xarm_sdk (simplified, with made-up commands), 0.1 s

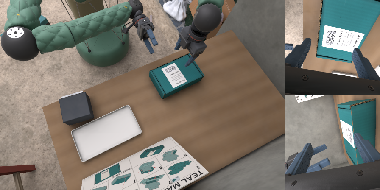R 769 -32 132, 97 -18 -18, -17 3 -98, 80. L 892 33 162, -3 -20 -98, 98 -18 0, 80. Base. Camera 1122 -373 849, -25 21 -94, 59 81 2
right.set_servo_cartesian([768.8, -32.0, 132.3, -100.1, -0.1, -100.3])
right.set_gripper_position(616)
left.set_servo_cartesian([892.0, 32.8, 162.2, 179.8, 11.5, 79.6])
left.set_gripper_position(619)
base.move(0.0, 0.0, 0.0)

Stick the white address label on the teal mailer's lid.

right.set_servo_cartesian([769.0, -32.1, 132.0, -100.0, -0.1, -100.4])
left.set_servo_cartesian([902.8, 83.3, 180.6, 179.8, 11.1, 79.6])
